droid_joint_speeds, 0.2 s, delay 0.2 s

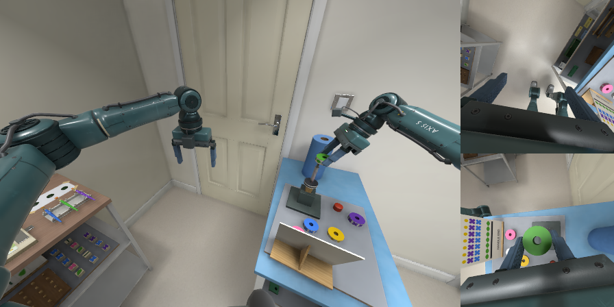R joints 89 37 -77 55 -72 89 -64, 608 -240 264, 5 47 -88, 99 -13 -1, 50. L joints 96 38 -87 84 94 -98 47, 524 201 256, 0 0 -100, 0 -100 0, 110. Torso joints 315. Base. Camera 117 15 569, 83 14 -55, 16 -99 0

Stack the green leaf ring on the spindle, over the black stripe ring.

[0.01, -0.04, 0.00, -0.08, 0.00, 0.01, -0.03, 0.58, 0.00, 0.00, 0.00, 0.00, 0.00, 0.00, 0.00, 0.00, 0.000, 0.000, 0.000, 0.00]
